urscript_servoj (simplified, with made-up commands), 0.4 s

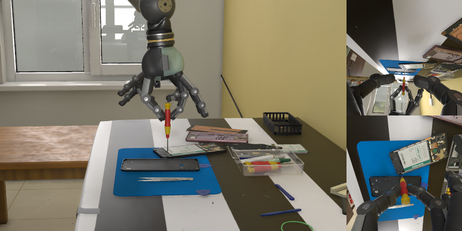R joints 102 -9 -126 112 -55 -6 -158, 359 40 806, 9 -3 -100, 99 8 9, 6, tips 0 -13 144, 23 78 145, 0 10 146, -23 78 145. L joints 73 81 -116 112 -31 24 -64, 348 270 788, 0 -71 -71, 100 0 0, 29, tips 0 24 129, 23 -102 129, 0 -23 131, -23 -103 129. Torso joints 727. Base. Camera 321 -1054 1051, 4 97 -22, 100 -4 0
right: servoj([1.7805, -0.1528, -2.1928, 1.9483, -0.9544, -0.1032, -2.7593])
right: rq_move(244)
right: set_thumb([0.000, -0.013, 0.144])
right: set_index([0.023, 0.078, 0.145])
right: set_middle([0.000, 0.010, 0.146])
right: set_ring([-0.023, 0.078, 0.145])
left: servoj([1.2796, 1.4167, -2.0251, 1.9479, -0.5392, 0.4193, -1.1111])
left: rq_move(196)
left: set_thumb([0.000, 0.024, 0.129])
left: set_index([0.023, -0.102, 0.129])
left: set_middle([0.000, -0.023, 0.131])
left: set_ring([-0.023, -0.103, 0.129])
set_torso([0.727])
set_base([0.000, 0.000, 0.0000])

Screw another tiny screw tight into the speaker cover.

right: servoj([1.7773, -0.1540, -2.1957, 1.9420, -0.9525, -0.1032, -2.7635])
right: rq_move(255)
right: set_thumb([0.000, 0.006, 0.135])
right: set_middle([0.000, -0.018, 0.129])
left: set_index([0.023, -0.102, 0.130])
set_base([0.000, 0.000, -0.0001])
